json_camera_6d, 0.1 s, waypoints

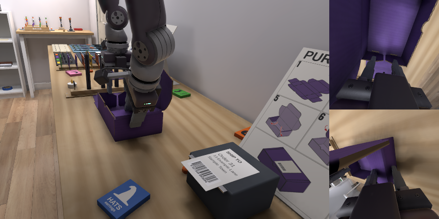R -83 14 582, -28 60 75, 35 79 -51, 43. L -157 -71 749, -7 91 41, -89 13 -44, 47. Base. Camera 318, 6 -91 -40
{"right": {"position": [-0.083, 0.014, 0.582], "rotation": [0.897, -0.118, 0.427, 0.345, 0.790, -0.506], "gripper": 0.043}, "left": {"position": [-0.157, -0.071, 0.749], "rotation": [0.451, 0.392, -0.802, -0.890, 0.128, -0.438], "gripper": 0.047}, "base": [0.000, 0.000, 0.000]}

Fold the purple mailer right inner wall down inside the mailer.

{"right": {"position": [-0.084, 0.025, 0.587], "rotation": [0.894, -0.115, 0.433, 0.416, 0.570, -0.708], "gripper": 0.029}, "left": {"position": [-0.159, -0.064, 0.752], "rotation": [0.449, 0.386, -0.806, -0.889, 0.099, -0.448], "gripper": 0.048}, "base": [0.000, 0.000, 0.000]}
